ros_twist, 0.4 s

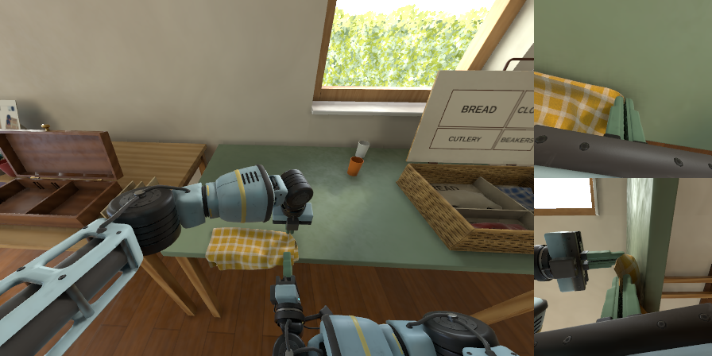R 453 -42 33, 100 0 -1, -1 -22 -97, 3. L 544 -54 40, 12 -3 -99, 0 -100 3, 2. Base. Head 3 39. Camera 192 5 540, 78 4 -63, 5 -100 0

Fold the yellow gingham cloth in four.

right_twist: {linear: {x: -0.001, y: 0.029, z: 0.051}, angular: {x: -0.58, y: -0.01, z: 0.01}}
right_gripper: {position: 0.000}
left_twist: {linear: {x: 0.005, y: 0.037, z: 0.056}, angular: {x: -0.14, y: 0.00, z: -0.02}}
left_gripper: {position: 0.004}
cmd_vel: {linear: {x: 0.000, y: 0.000}, angular: {z: 0.000}}
head: {pan: 0.00, tilt: 0.00}
